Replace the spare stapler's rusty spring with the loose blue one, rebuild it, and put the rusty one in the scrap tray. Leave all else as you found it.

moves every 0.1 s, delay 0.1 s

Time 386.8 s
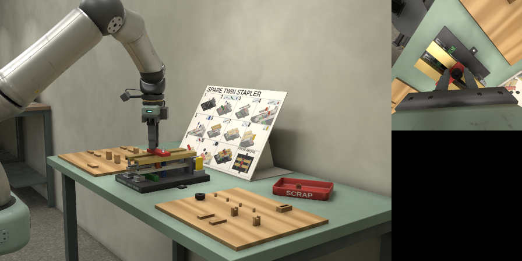C510 R470573594500600500500500600034e451482512

R501500500500459500500
R500500500500474500466
hold
R500500500500498500500
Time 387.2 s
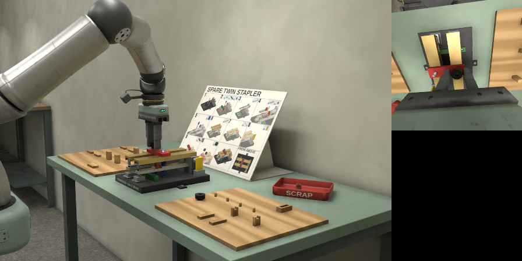C510 R470573594500600500442500581028e455486510

hold
R500500500500507500500e501501500
R500501500500519500500
R500501500500534500500
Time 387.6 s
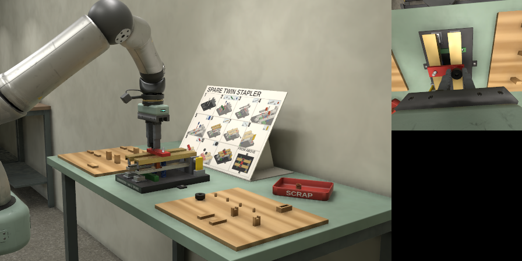C510 R470573594500600500443500582025e455486510

R500501500500548500500
R500501500500556500500
R500501500500559500500
R500501500500559500500e485489509
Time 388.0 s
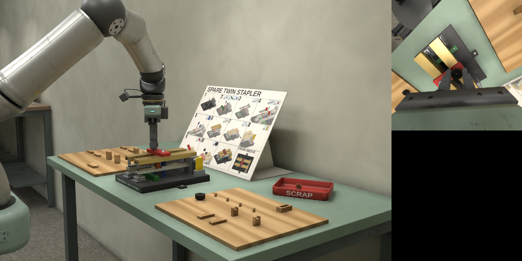C510 R470573594500600500507500600025e450481513

R500501500500558500500
R500501500500558500500
R500501500500559500500
R500501500500559500500
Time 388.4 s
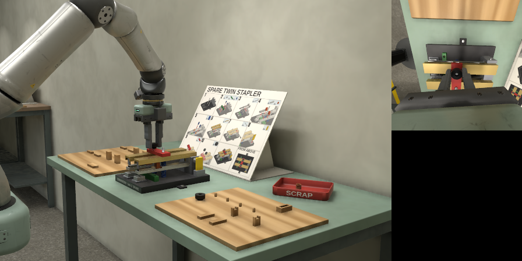C510 R470573594500600500582500558025e443476517

R500501500500559499500e486492510
R500501500500559499500
R500501500500559500500
R500501500500558500500
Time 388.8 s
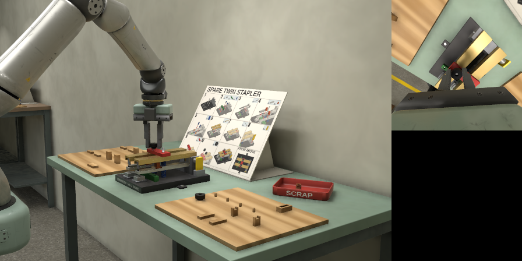C510 R470573594500600500592500461025e435472523

R500501500500559500500
R500501500500559500500
R500501500500558500500
R500501500500559500500e489497509
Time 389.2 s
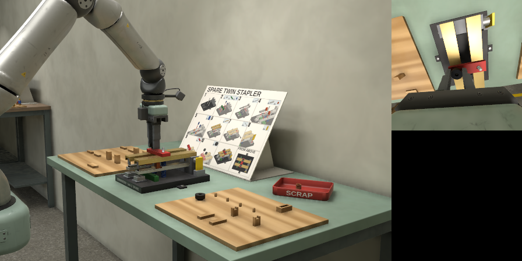C510 R470573594500600500538500407025e430470527

R500501500500559500500
R500501500500559500500
R500501500500559500500
R500501500500559500500
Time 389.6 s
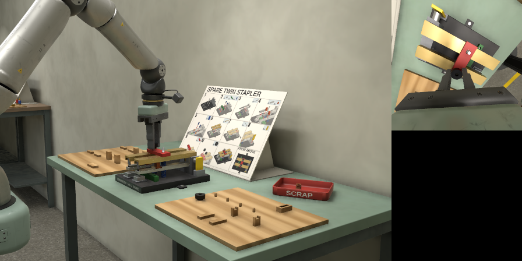C510 R470573594500600500451500413025e425469531

R500501500500558500500
R500501500500559500500e490500508
R500501500500559500500
R500501500500552500500
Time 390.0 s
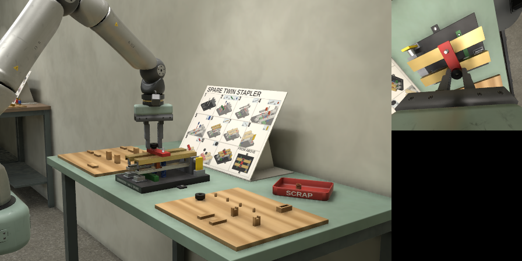C510 R470573594500600500400500495025e418468536

R500501500500540500500
R500500500500525500500
R500500500500511500500
hold
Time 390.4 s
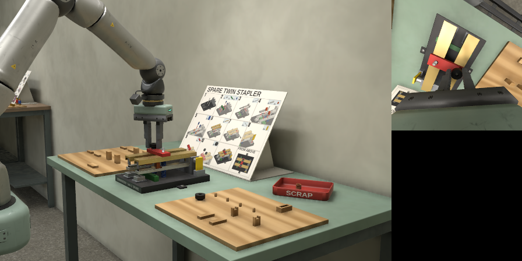C510 R470574594500600500410500544025e416469538

hold
R500500500500500500510
R500500500500500500508
hold
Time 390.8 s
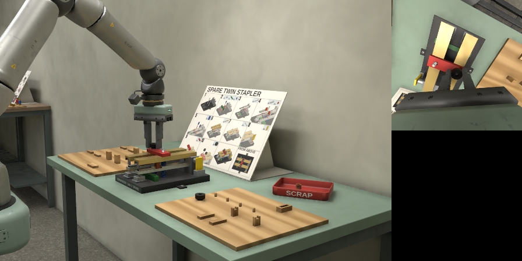C510 R470574594500600500411500546034e416469538

hold
R500500500500498500500
R500500500500487500500
R500500500500474500500
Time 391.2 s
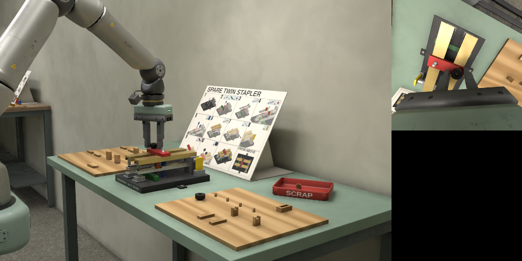C510 R470574594500600500411500545033e416469538

R500500500500459500500
R500500500500447500500
R500500500500443500500e514500489
R500500500500442500500
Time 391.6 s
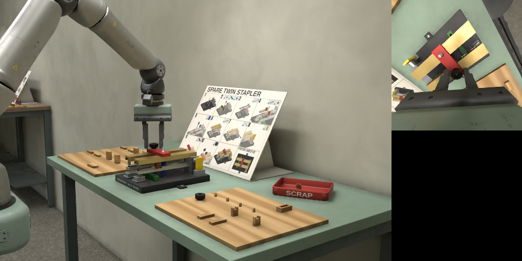C510 R470574594500600500403500477033e420468534

R500501500500441500500
R500501501500441500500
R500500500499441500500
R500499500499441500500
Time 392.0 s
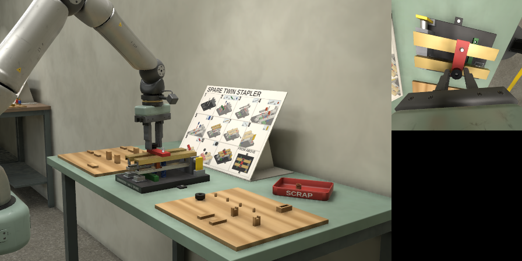C510 R470574594500600500447500415033e424469531

R500500500500442501500e515503488
R500500500500441501500
R501500499500441500500
R500500500500441500500
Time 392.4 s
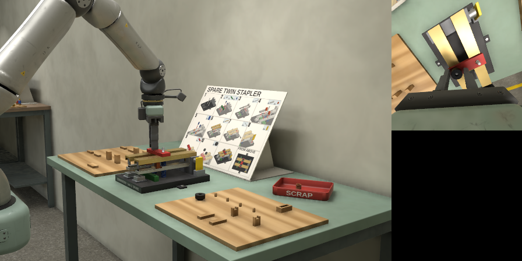C510 R470574594500600500544500410033e432470525

R500501500500441500500
R500501500500441500500e516507489
R499500500499441500500
R500500500500442500500
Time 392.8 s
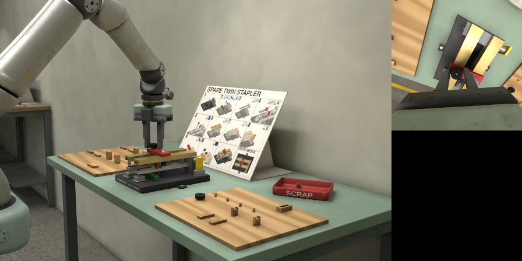C510 R470574594500600500595500468033e436472522

R500500500500442500500
R501500499500441500500
R500500500500441500500e518512489
R500500500499441500500
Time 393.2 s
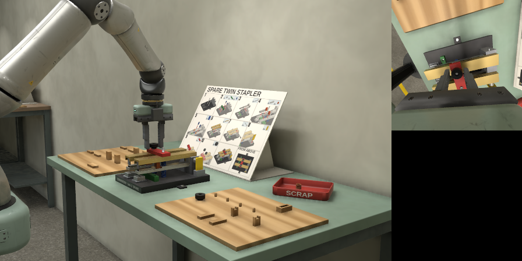C510 R470574594500600500585500553033e442475517

R500500500499441500500
R500500501500442500500
R500501500500442501500
R500501500500443501500e518516490
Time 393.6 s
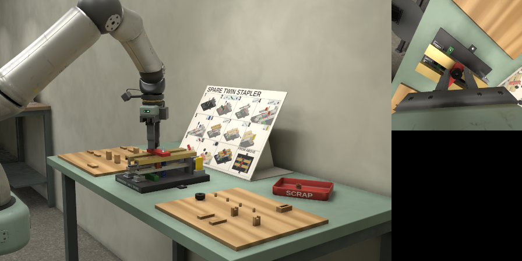C510 R470573594501600500511500599033e450481513

R500500500500453500500
R500500500500467500466
R499500500500482500500
hold
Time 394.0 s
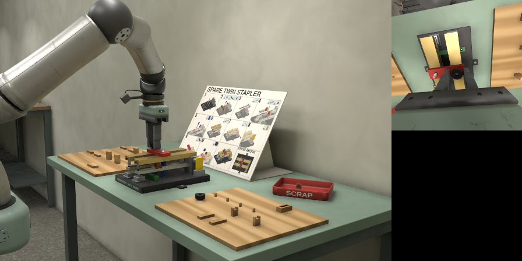C510 R470574594500600500442500581025e456486510

hold
R500500500500503500500
R500500500500513500500
R500500500500526500500
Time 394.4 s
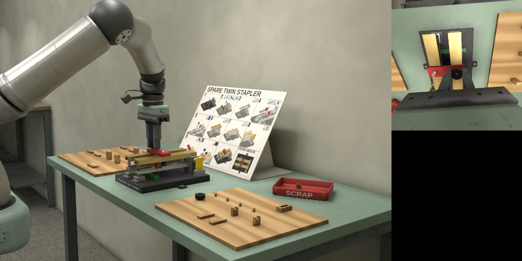C510 R470574594500600500441500581025e456486510

R500501500500541500500e491491505
R500501500500553500500
R500501500500558500500
R500501500500558499500
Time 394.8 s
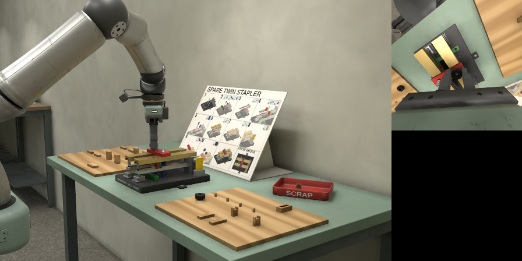C510 R470574594500600500496500600025e451482512

R500501500500558499500
R500501500500559500500e485490509
R500501500500559500500
R500501500500559500500
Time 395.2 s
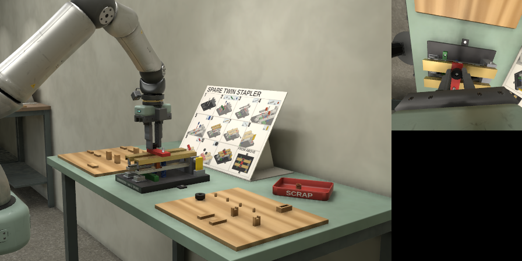C510 R470574594500600500582500557025e442475518

R500501500500559500500
R500501500500559500500
R500501500500559500500e487494509
R500501500500559500500
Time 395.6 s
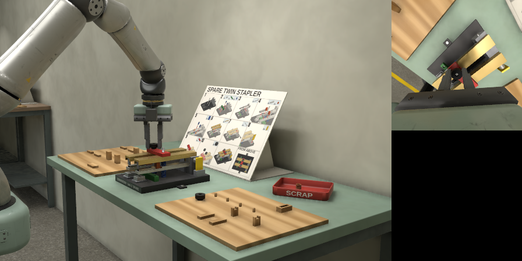C510 R470574594500600500599500483025e437472522

R500501500500559500500
R500501500500559500500
R500501500500558500500
R499500500500558500500
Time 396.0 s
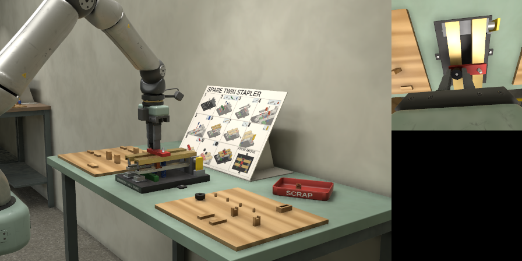C510 R470574594500600500548500412025e431470526

R499500500500559500500e489498509
R499500500500559500500
R500500500500559500500
R500500500500559500500
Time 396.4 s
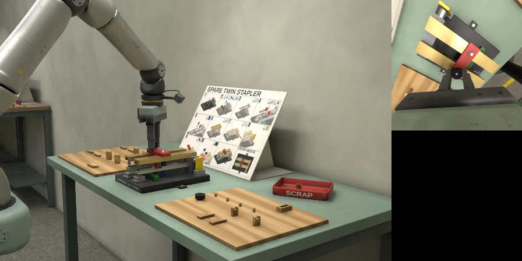C510 R470574594500600500461500408024e425469530

R500500500500559500500
R500500500500559500500
R500500500500558500500
R500500500500556500500e491500508
